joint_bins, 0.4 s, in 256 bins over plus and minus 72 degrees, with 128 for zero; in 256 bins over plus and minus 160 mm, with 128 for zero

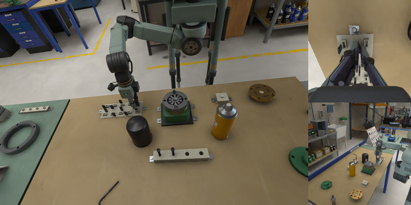R joints 91 107 -80 111 -71 93 103, 601 -239 43, 0 0 -100, 99 16 0, 3. Torso joints 555. Base. Camera 1030 45 600, -61 -26 -75, -22 96 -15

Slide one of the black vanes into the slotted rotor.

128 129 129 127 129 129 128 0 128 128 128 128
